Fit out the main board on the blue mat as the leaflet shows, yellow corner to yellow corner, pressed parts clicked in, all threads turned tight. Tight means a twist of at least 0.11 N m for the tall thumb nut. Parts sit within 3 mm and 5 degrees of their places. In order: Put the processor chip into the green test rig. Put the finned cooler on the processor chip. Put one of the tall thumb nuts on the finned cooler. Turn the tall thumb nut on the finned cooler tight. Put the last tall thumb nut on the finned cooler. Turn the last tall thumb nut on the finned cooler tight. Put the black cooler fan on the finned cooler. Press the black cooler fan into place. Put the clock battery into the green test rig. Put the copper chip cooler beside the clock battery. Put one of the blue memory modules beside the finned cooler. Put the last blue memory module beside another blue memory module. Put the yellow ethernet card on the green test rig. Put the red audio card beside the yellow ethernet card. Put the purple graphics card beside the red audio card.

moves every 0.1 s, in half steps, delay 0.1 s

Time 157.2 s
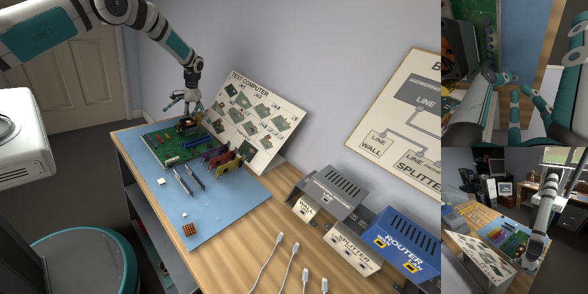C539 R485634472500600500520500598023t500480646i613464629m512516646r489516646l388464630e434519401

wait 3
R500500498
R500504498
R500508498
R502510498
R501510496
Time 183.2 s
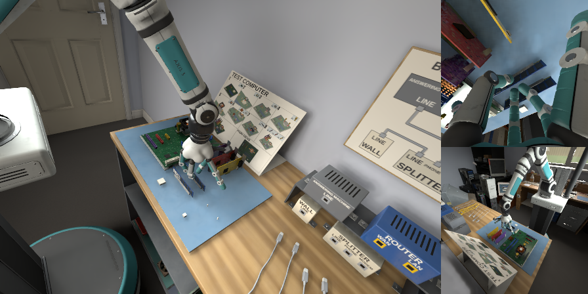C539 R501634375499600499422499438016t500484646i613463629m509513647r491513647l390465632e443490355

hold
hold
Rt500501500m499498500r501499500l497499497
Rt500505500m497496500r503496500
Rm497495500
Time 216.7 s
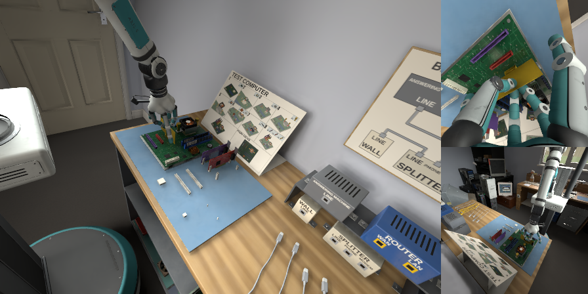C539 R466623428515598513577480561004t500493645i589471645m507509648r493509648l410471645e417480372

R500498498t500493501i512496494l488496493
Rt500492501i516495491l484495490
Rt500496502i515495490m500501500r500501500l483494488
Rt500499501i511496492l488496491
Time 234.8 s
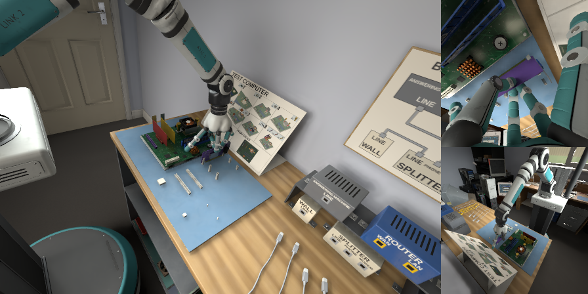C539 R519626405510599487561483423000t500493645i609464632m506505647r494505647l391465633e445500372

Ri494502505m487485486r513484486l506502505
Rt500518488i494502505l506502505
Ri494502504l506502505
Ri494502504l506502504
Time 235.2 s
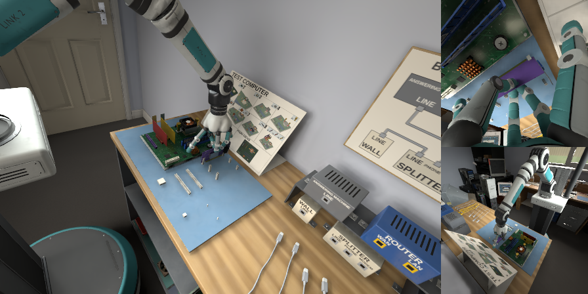C539 R519626405510599487561483423000t500494645i603466637m506505647r494505647l397467637e445500372

R500490498i494502504
R500476498i493502504
R500462498i493502504r514483486l504501502
R498456498500498500500i494502503l505501503
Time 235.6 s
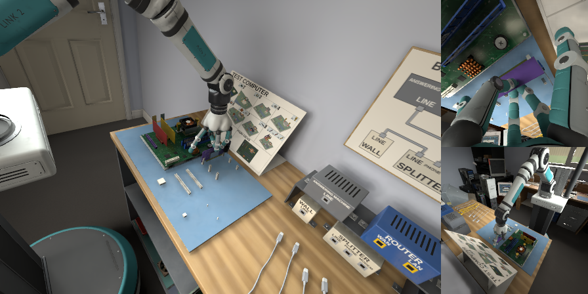C539 R519623405510599487561483423000t500494645i596469642m506506647r494506647l402468641e444498371

R485452499500490500500i495502503r514483485
R468444503500478500500l504501502
R442436508500464500500
R419432511498448500500
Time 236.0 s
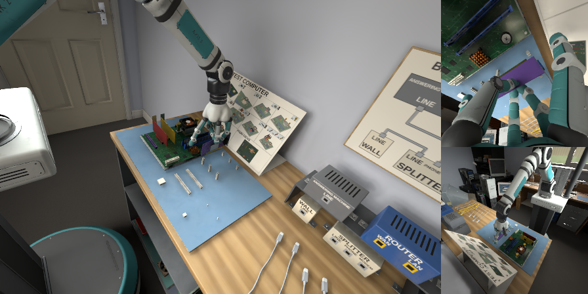C539 R513611406513599489572483433000t500494645i590471645m506506647r495505647l408470644e436489368

R403436514498436500500i499500500l502501501
R397444514498430500500
R393454515500428500500
R391462515500426500500
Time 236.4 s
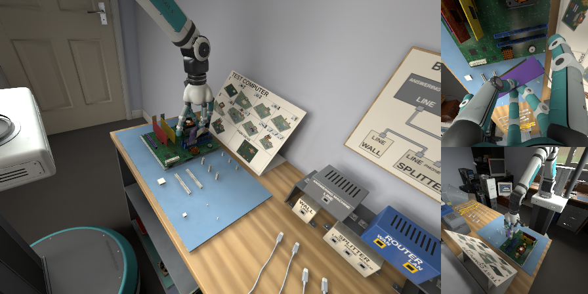C539 R494600409517598494594482470000t500494645i589471645m506506647r495505647l409470645e417476361

R389472515500424500500
R387484516500424500500
R393502515500426500500
R401522513500432500500
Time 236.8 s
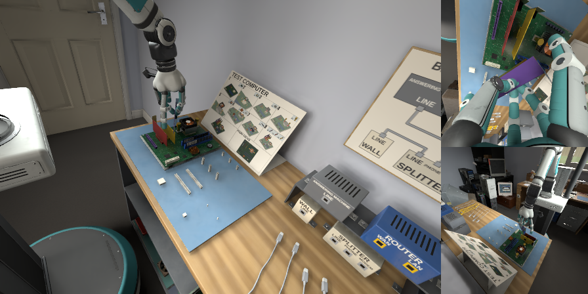C539 R471595413519598504595481524000t500494645i589471645m506506647r495505647l410471645e403469353

R419544511500444502500
R438562507500458502500
R460576504500472502500
R478578501500484502500
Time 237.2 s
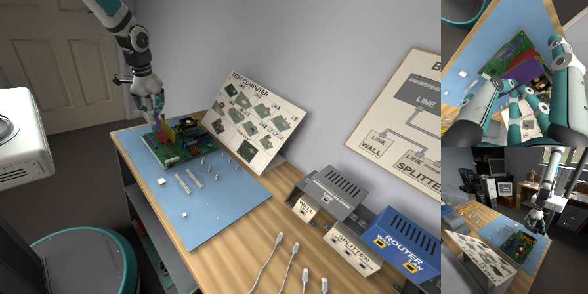C539 R455606416516598511579481558000t500494645i589471645m506506647r495505647l410471645e403470356

R492566500
R497546497
R499524496502500500500t500517489m487485487r515483484l501500500
R499508496
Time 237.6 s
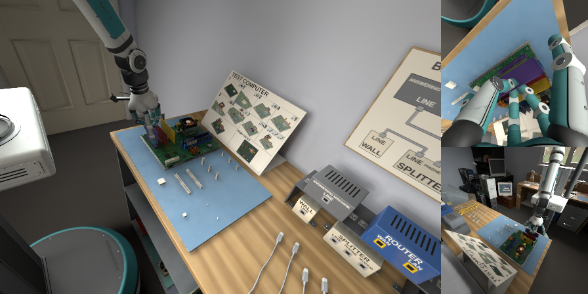C539 R453619416515598511577481561000t500494645i589471645m506506647r495505647l410471645e408474363

hold
hold
hold
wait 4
R499500496502502498500
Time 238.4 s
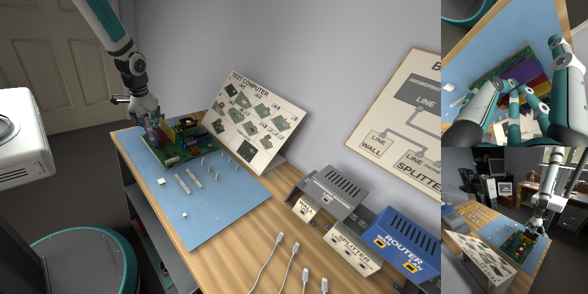C539 R453619416515598512577481561000t500494645i589471645m506506647r495506647l411471645e408474363

R499504496
R499508496502500498500
R500510498
R500508498r515482483
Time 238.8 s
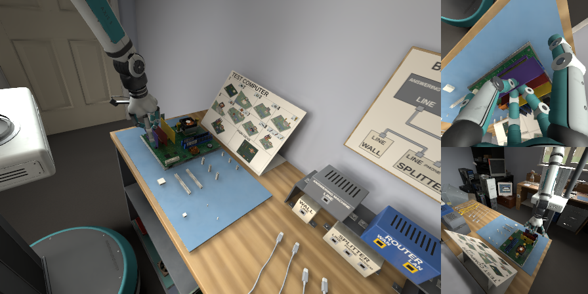C539 R453621416517598513577479561000t500494645i589471645m506506647r495506647l411471645e409474364

R500506498
R500504498
hold
R499502496
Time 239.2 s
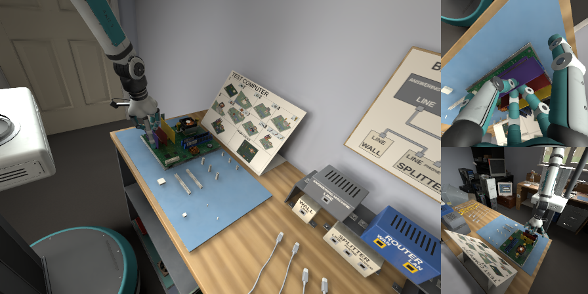C539 R453622416517598513577479561000t500494645i589471645m506506647r495506647l411471645e409475365

hold
Rt501516489m487486488
R499504496
R499510496
R499514494
R497518495
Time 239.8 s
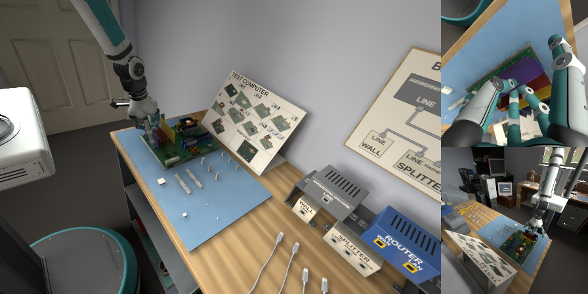C539 R453623416517598513577478561000t500494645i589471645m506506647r495506647l411471645e410475365

R497518495t500518487m487484486r513484486
hold
R499512494
R499502496
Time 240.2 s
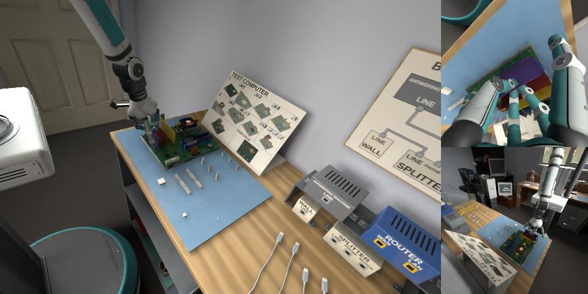C539 R453623416518597514577478560000t500494645i589471645m506506647r495506647l411471645e410475365

R500498498
hold
hold
hold
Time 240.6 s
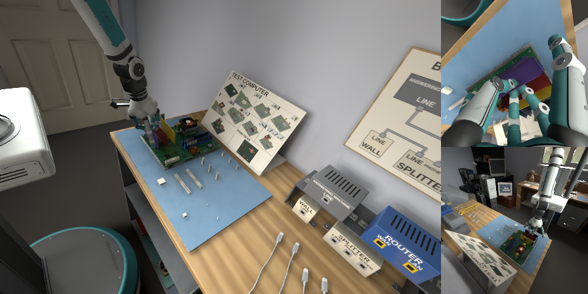C539 R453623416517598513577479561000t500494645i589471645m506506647r494506647l411471645e409475365

hold
Rt500513492m491488491r510488491
Rt500504498m497497498r503496498
Rt500499500m500501500r500501500
hold
Rt500499499m500500499r500500499
Rm500500499r500500499
Rt500497499m502502499r498502499
Rt500495500m502503500r498503500
hold
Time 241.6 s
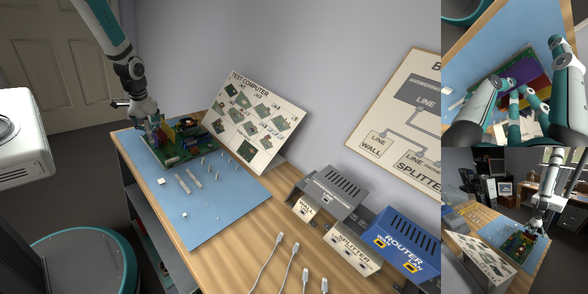C539 R453623416517598513577479561005t500491645i589471645m508509647r493509647l411471645e409475365

Ri510497495m501502500r499502500l490497495
Rt500499501i516495491l487496492
Rt500499501i516495490m499501499l487496492
Rt500499501i512496491m499501500l487496491
